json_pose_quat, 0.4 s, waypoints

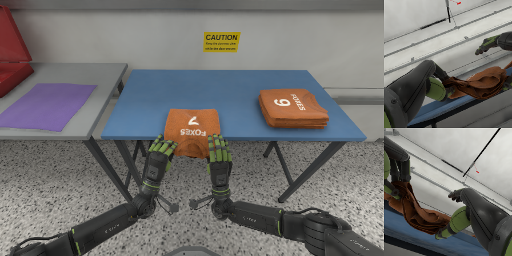R 479 -63 771, 97 17 18, -17 -4 98, 96, tips 15 -12 123, 21 105 124, 4 107 125, -12 107 122, -28 104 102. L 481 67 773, 92 -39 -6, -6 3 -100, 2, tips 17 -30 124, 22 -47 125, 6 -48 126, -12 -46 122, -28 -88 110. Base. Head 0 47. Camera 101 0 1272, 68 0 -73, 0 -100 0
{"right": {"position": [0.479, -0.063, 0.771], "rotation": [0.490, 0.413, 0.490, 0.590], "gripper": 0.096, "thumb": [0.015, -0.012, 0.123], "index": [0.021, 0.105, 0.124], "middle": [0.004, 0.107, 0.125], "ring": [-0.012, 0.107, 0.122], "little": [-0.028, 0.104, 0.102]}, "left": {"position": [0.481, 0.067, 0.773], "rotation": [0.379, -0.401, 0.609, -0.570], "gripper": 0.002, "thumb": [0.017, -0.030, 0.124], "index": [0.022, -0.047, 0.125], "middle": [0.006, -0.048, 0.126], "ring": [-0.012, -0.046, 0.122], "little": [-0.028, -0.088, 0.110]}, "base": [0.000, 0.000, 0.000], "head": [0.002, 0.819]}

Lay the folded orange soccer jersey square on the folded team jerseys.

{"right": {"position": [0.471, -0.070, 0.798], "rotation": [0.481, 0.403, 0.496, 0.600], "middle": [0.004, 0.106, 0.125], "little": [-0.028, 0.105, 0.102]}, "left": {"gripper": 0.000, "thumb": [0.020, -0.066, 0.107], "index": [0.018, -0.027, 0.114], "middle": [0.005, -0.036, 0.119], "ring": [-0.012, -0.047, 0.122], "little": [-0.027, -0.088, 0.110]}, "head": [0.000, 0.820]}
